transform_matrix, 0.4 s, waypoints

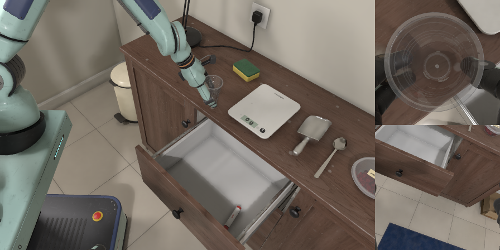R 505 -270 442, 54 60 -59, 83 -50 25, 152, tips 0 -92 177, 15 90 178, -15 90 178. L 661 363 260, 46 10 -88, 22 -97 0, 60, tips 0 41 176, 15 -41 178, -15 -41 178. Camera 600 -370 967, -2 64 -77, 100 3 0
right matrix: 0.148 0.831 0.537 0.505 0.627 -0.498 0.599 -0.270 0.765 0.248 -0.594 0.442; gripper: 0.152; thumb: 0.000 -0.092 0.177; index: 0.015 0.090 0.178; middle: -0.015 0.090 0.178
left matrix: 0.860 0.223 0.460 0.661 0.197 -0.975 0.103 0.363 0.471 0.002 -0.882 0.260; gripper: 0.060; thumb: 0.000 0.041 0.176; index: 0.015 -0.041 0.178; middle: -0.015 -0.041 0.178

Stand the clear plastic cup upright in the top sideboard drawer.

left matrix: 0.858 0.223 0.463 0.664 0.197 -0.975 0.104 0.364 0.475 0.002 -0.880 0.254; gripper: 0.052; thumb: 0.000 0.039 0.177; index: 0.015 -0.037 0.178; middle: -0.015 -0.038 0.178
